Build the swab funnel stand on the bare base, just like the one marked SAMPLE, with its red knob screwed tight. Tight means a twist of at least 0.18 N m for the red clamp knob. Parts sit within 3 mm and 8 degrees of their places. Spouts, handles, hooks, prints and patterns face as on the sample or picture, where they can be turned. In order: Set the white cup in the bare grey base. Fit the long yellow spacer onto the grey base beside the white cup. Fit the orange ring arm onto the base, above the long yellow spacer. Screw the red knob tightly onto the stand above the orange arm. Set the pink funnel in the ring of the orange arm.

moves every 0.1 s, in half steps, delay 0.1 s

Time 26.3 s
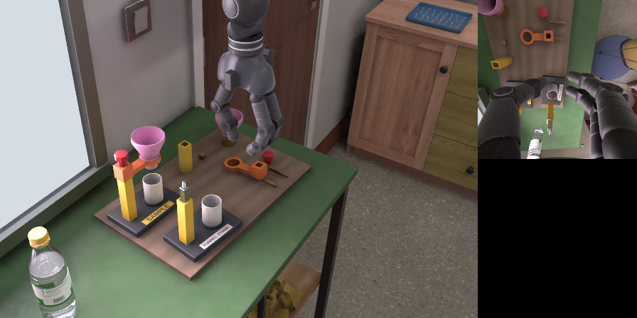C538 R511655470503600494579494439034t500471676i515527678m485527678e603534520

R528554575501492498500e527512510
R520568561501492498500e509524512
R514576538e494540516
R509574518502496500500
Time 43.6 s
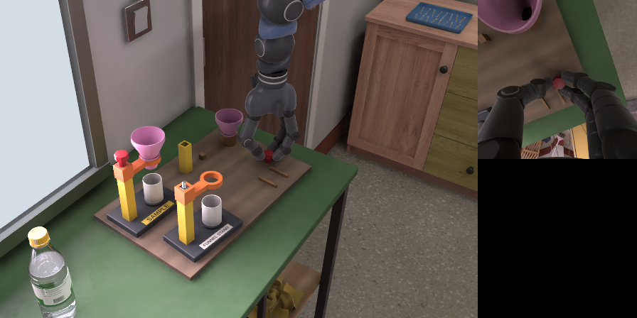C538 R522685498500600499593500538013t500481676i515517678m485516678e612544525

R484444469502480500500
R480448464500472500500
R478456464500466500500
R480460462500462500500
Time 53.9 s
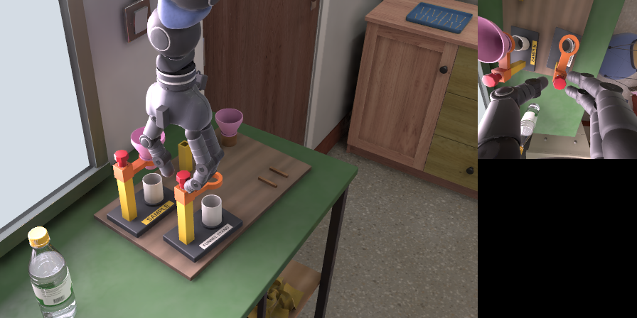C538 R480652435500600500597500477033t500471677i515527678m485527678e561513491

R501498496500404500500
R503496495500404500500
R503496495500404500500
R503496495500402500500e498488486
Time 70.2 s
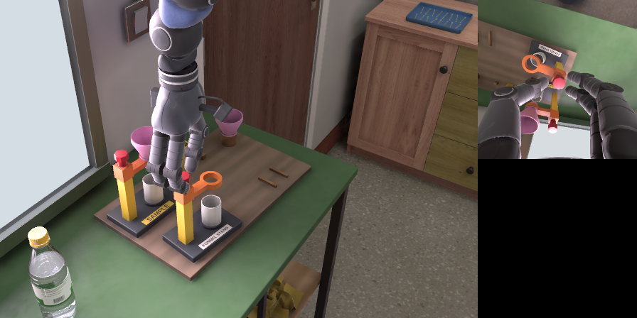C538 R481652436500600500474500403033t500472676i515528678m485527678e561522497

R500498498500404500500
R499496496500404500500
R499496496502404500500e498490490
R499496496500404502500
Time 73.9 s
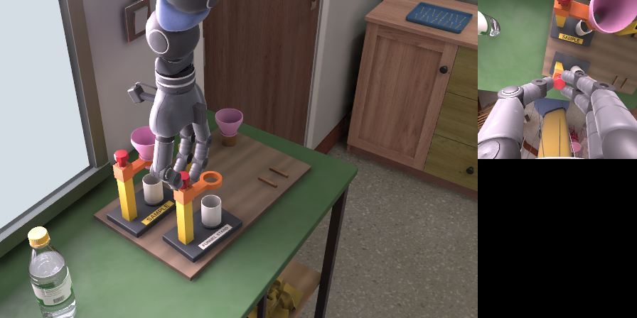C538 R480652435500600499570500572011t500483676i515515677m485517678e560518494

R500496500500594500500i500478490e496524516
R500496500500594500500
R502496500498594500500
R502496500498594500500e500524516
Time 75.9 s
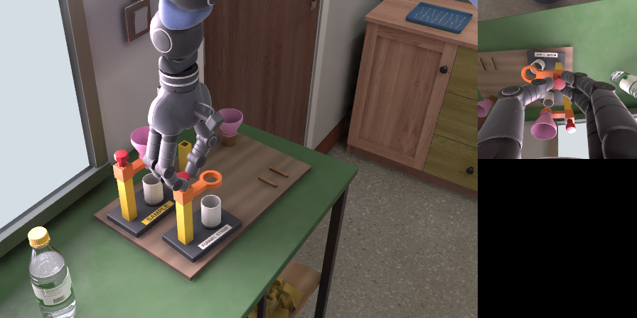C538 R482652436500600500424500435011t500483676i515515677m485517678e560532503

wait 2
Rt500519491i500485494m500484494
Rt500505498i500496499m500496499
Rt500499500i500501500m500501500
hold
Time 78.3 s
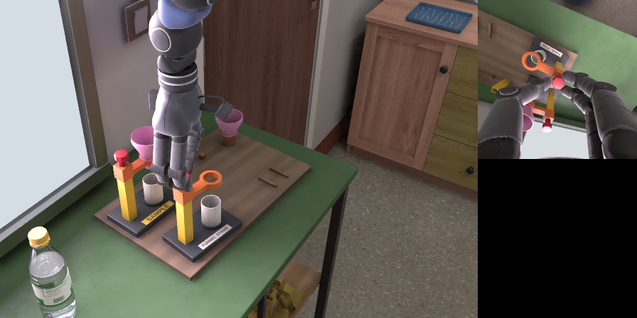C538 R481652436500600500467500406015t500480676i515518678m485517678e560528501

Rt500523490i500485494m500482493
R501496498500502500500i500485494
R501496498500512500500
R501496498500524500500
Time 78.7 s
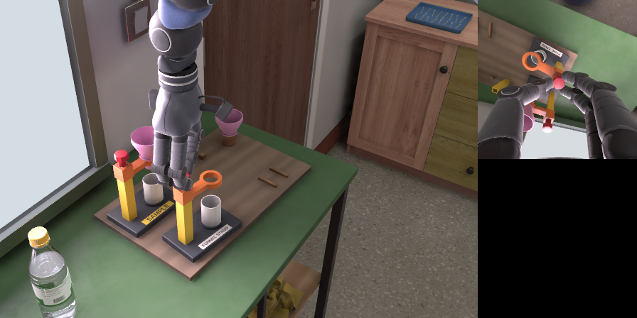C538 R481652436500600500465500406012t500482676i515517677m485515678e560528501

R503496497500530500500
R503496497500528500500
R501496498500524500500
R501496496500518500500
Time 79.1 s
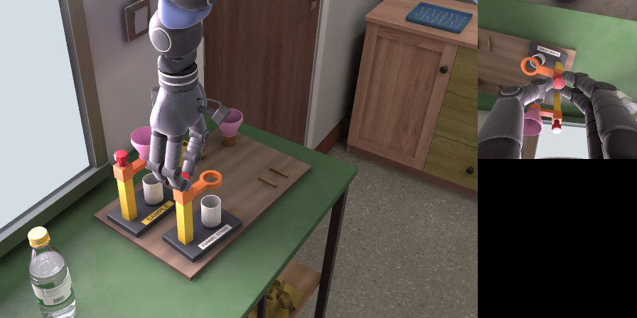C538 R481652436500600500447500415012t500482676i515517677m485515678e560529501

R503496495500510502500
Rt500524489i500483493m500481492
R501496498500500500500t500526487i500480492m500479491
Rt500529485i500478490m500477489
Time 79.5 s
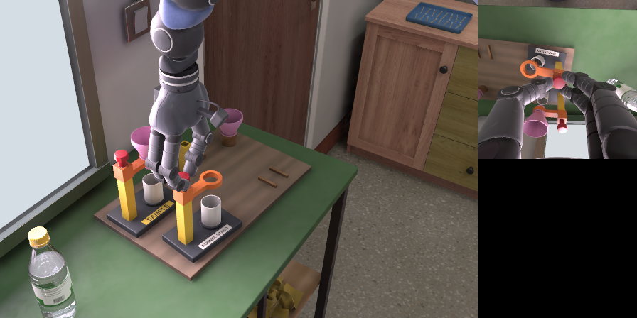C538 R481652436500600500441500419012t500482676i515517677m485515678e560529502

R501496498500504500500t500527487i500480492m500479491
R501496498500524500500t500521490i500485494m500483493e498514507
R501496496500544500500t500520491m500484494
R503496495500552500500
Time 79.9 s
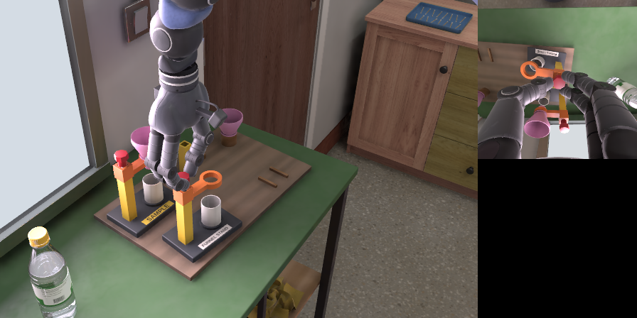C538 R481652436500600500428500431012t500482676i515517677m485515678e560530502

R503496495500552500500t500524489i500483493m500482492
R501496496500544500500t500527487i500481492m500479491
R501496498500534500500t500529485i500478490m500477489
R501496498500520500500
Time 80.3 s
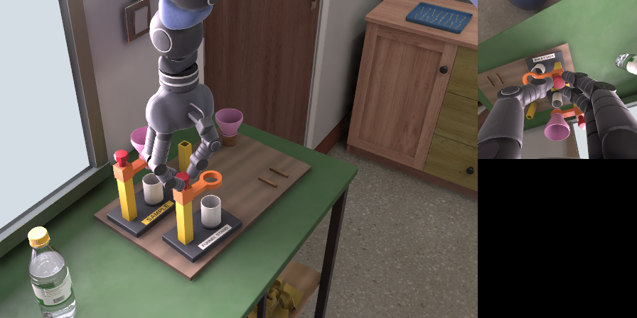C538 R481652436500600500410500456011t500482676i515516677m485515678e560531502

hold
hold
R501496496500530500500e498514509
R501496496500560500500
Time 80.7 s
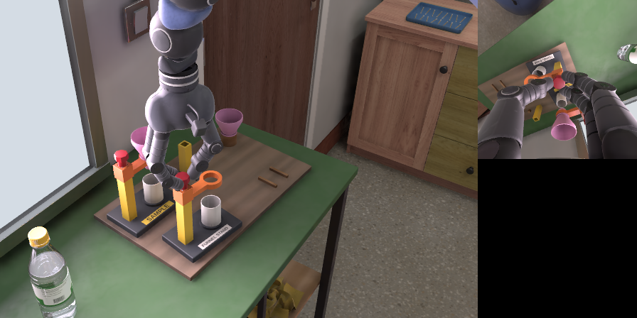C538 R481652436500600500405500470011t500482676i515516677m485515678e559532503

R501496496500570500500
R503496495500568500500e502486493
R501496496500558500500
R501496496500544502500t500527486i500480491m500479491
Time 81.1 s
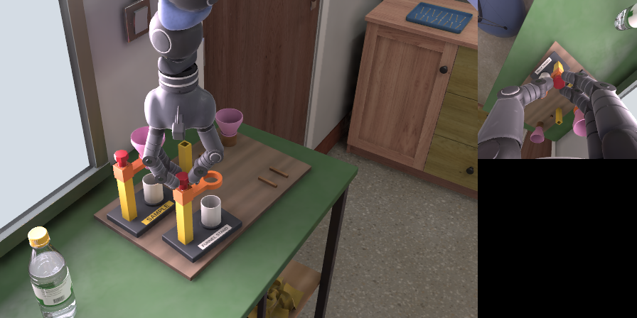C538 R481652435501600500402501518011t500482676i515516677m485515678e559530502

R501496498500526502500
R501496498t500529485i500479490m500477490
hold
hold
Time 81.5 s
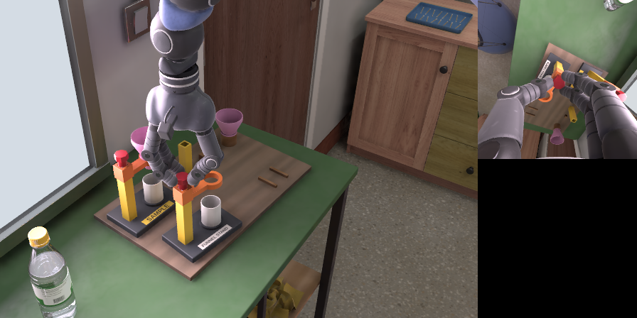C538 R481652435500600500404500529012t500482676i515516677m485515678e559530502

Rt500515494i500489496m500488496
Rt500499500i500499500m500499500
R501496498500498500500t500499500i500501500m500501500
Rt500498500i500503500m500502500
Rt500497499i500504499m500503499
R501498498500496500500t500492500i500509500m500510500
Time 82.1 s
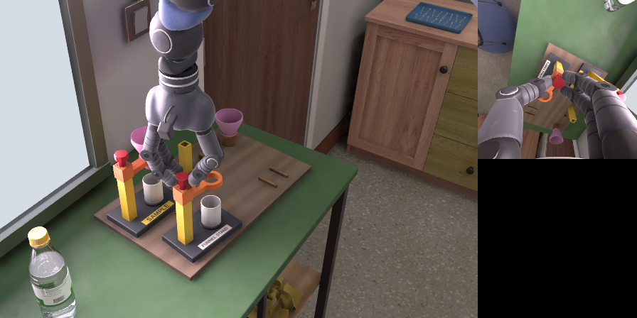C538 R481652435500600500404500528019t500478676i515520677m485518678e559530502

R501498498500474500500t500492500i500509500m500512499
R502498500500450500500t500495501i500506501m500509500
R502496500500428500500m500503500
R502496500500414500500t500503500i500498500m500497500
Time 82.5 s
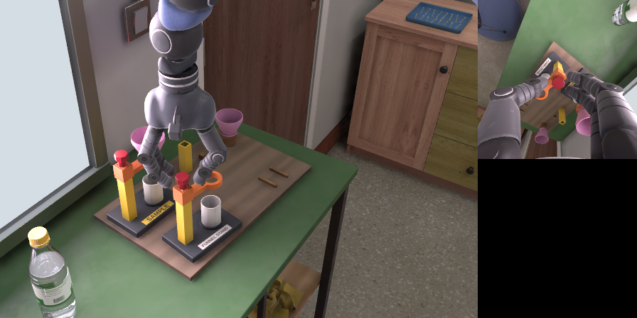C538 R481652435500600500400500493034t500471677i515527678m485528678e560528501

R502496500502408500500t500504500i500496500e501492496
R502496500502406500500t500503499i500498500m500499500
R500498500500408500500t500501500m500500501
R500496500500408500500t500505498i500497499m500497499
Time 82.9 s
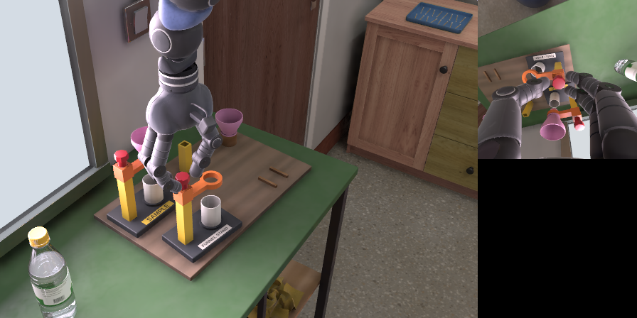C538 R481652436500600500435500424028t500475676i515524678m485526678e560525499

R500496500500416500500t500499500i500500501m500501500e500496498
R500496498500432500500t500505499i500496499m500496499
R501498498500458502500t500509497i500492498m500493498
R501496498500484502500t500498501i500501500m500501501
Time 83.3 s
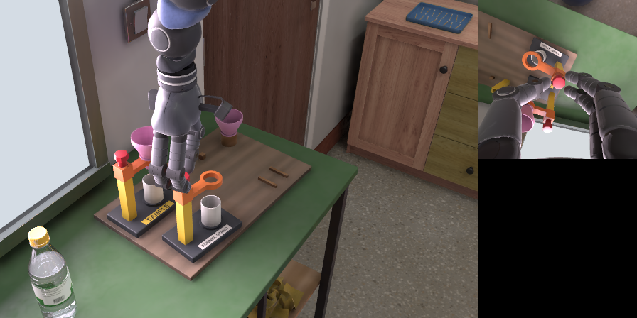C538 R481652436500600500472500404019t500480675i515521677m485522677e561523498

Ri500503501m500502501
Rt500495502i500503501m500502501
Rm500496501
hold
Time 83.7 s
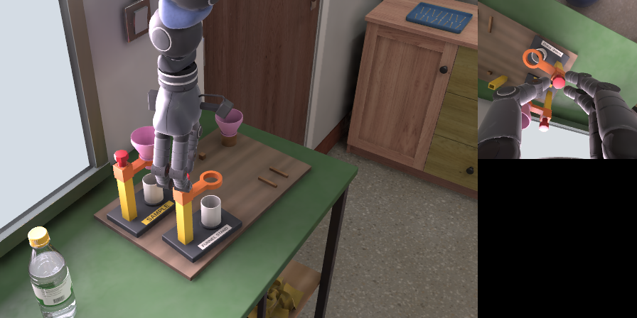C538 R481652436500600500473500404025t500475677i515523678m485521678e561523498

Rm500495500
Rm500494500
Rm500494500
Rm500494500
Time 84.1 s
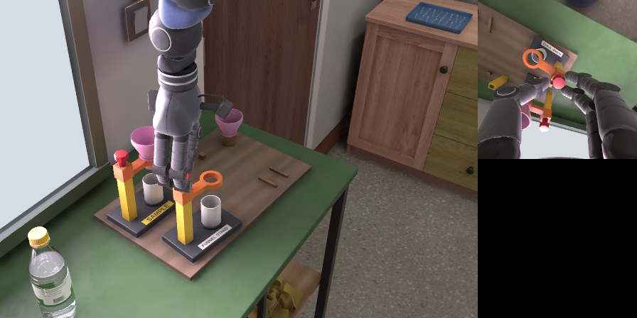C538 R481652436500600500473500404022t500475677i515523678m485516679e561523498

Rt500508497i500495498m500494497
Rt500520492i500486495m500486493
Rt500529487i500478492m500478489
Rt500525488m500478489
R503496497502518500500t500520491i500486495m500481492
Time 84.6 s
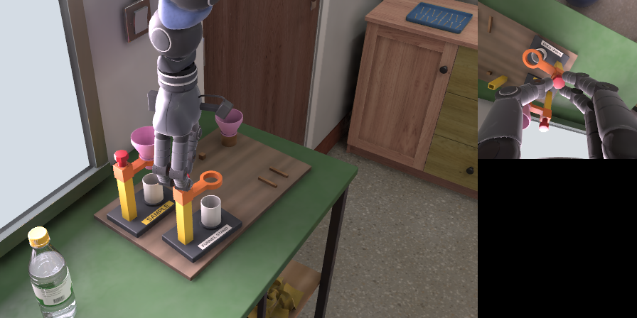C538 R481652436500600500473500404011t500482674i515517676m485514677e561523498

R503496497502542500500t500516493i500488496m500483493
R503496497500552500500t500519492i500486495m500481492
R505496497498552500500t500522490i500484494m500479491
R505496497500548500500t500525488i500482493m500476489
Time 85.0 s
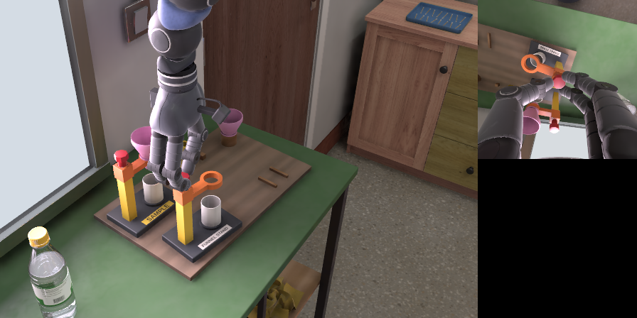C538 R481652436500600500442500419011t500482675i515517676m485514678e561524499

R503496497500540500500t500526487i500481492e498514507
R503496495500526500500t500525487
hold
hold
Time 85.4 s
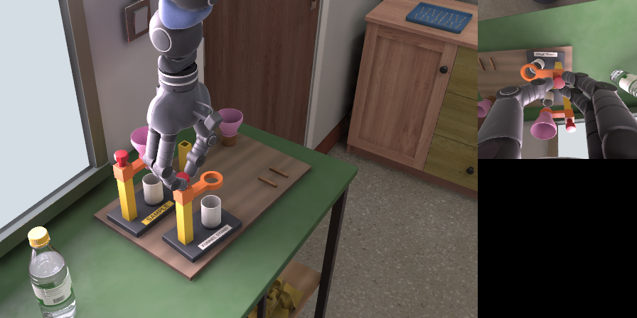C538 R481652436500600500427500432011t500482675i515516676m485514678e561526500

R501496496500510500500
R501496496500520500500
R501496498500522500500
R501496498502520500500
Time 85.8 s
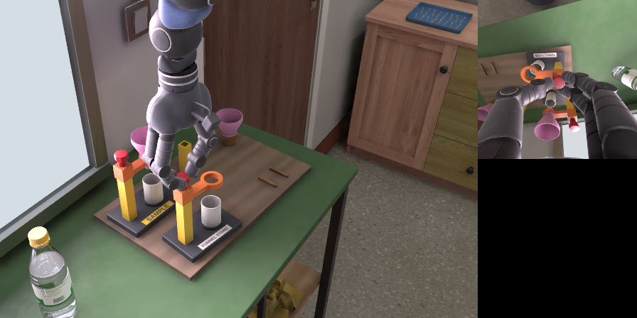C538 R481652436500600500421500438011t500482675i515516676m485514678e561526500

R501496496502518500500
R501496496500516500500
hold
hold
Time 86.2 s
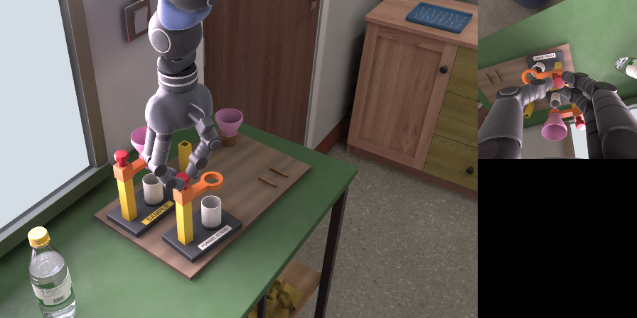C538 R481652436500600500415500447011t500482675i515516676m485514678e560526500

Rt500519491i500486495m500482492
Rt500507498i500495499m500494498
Rt500499500i500501500m500501500
Rt500498500i500502500m500502500
Rt500498500i500504500m500503500
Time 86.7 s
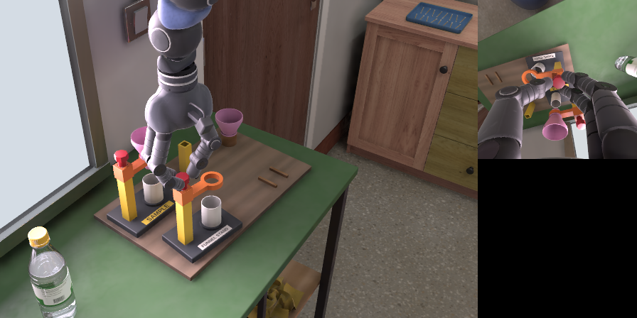C538 R481652435500600500415500448016t500479675i515517676m485516678e560526499

Rt500498500i500504500m500503500
Rt500498500
hold
Rm500505500
Rt500499501i500502501m500505500
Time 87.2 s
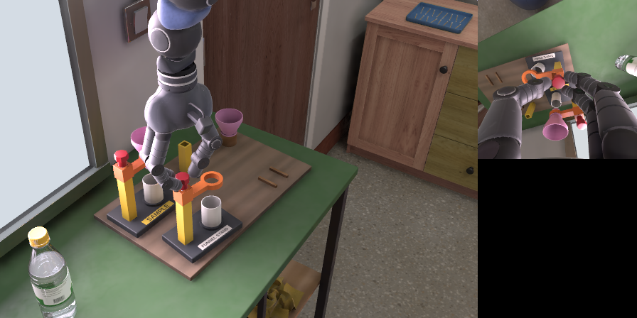C538 R481652436500600500414500448021t500477675i515521676m485519678e560526499

Rt500498501i500503501
Rt500498501i500503501
Ri500502501m500501500
Rt500499500m500501500
hold
R503496497t500496500i500504500m500504500
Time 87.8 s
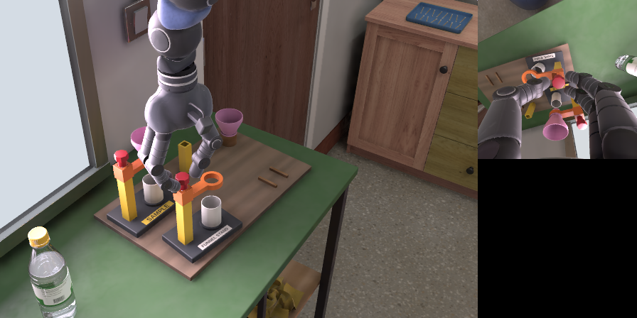C538 R481652436500600500414500448027t500475676i515524678m485524678e560526499

R503486497t500487500i500512500m500512500
R502474501t500480500i500520500m500520500
R505464511t500482500i500518500m500518500
R509462529500496502500e532504521
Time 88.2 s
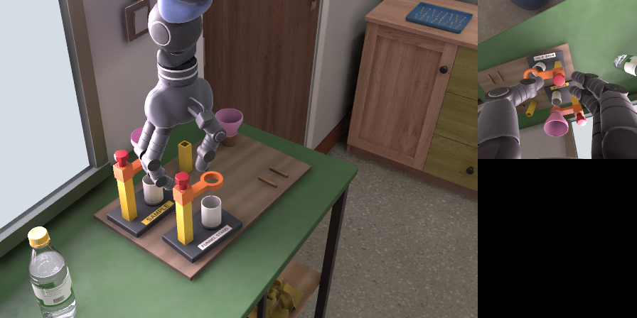C538 R482647438500600500415500448066t500455677i515543678m485543678e563524500

R517472558500488500500t500496500e546516536
R523484581500482500500e556518539
R524496593502478500500e561500528
R524502595502474500500e558500524
